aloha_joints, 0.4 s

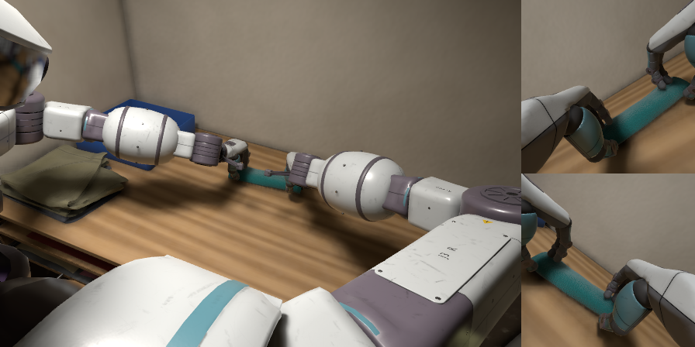R joints 104 39 -110 95 25 -39 84, 854 -92 55, 29 11 -95, 93 22 31, 34, tips 21 31 153, 30 85 154, 6 86 155. L joints 95 38 -97 99 20 -58 87, 838 90 54, 32 -3 -95, -95 0 -32, 34, tips 22 -31 153, 30 -85 155, 6 -86 154. Torso joints 518. Base. Camera 18 -248 683, 77 24 -58, 36 -93 9
[1.653, 0.671, -1.698, 1.725, 0.343, -1.021, 1.516, 0.29, 0.022, -0.031, 0.153, 0.030, -0.085, 0.155, 0.006, -0.086, 0.154, 1.816, 0.681, -1.912, 1.655, 0.430, -0.680, 1.460, 0.28, 0.021, 0.031, 0.153, 0.030, 0.085, 0.154, 0.006, 0.086, 0.155, 0.518, 0.000, 0.000, 0.000]

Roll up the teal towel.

[1.628, 0.663, -1.703, 1.708, 0.311, -1.009, 1.535, 0.28, 0.022, -0.031, 0.153, 0.030, -0.085, 0.154, 0.006, -0.086, 0.154, 1.787, 0.672, -1.913, 1.632, 0.390, -0.667, 1.484, 0.28, 0.022, 0.031, 0.153, 0.030, 0.085, 0.154, 0.006, 0.086, 0.154, 0.518, 0.000, 0.000, 0.000]
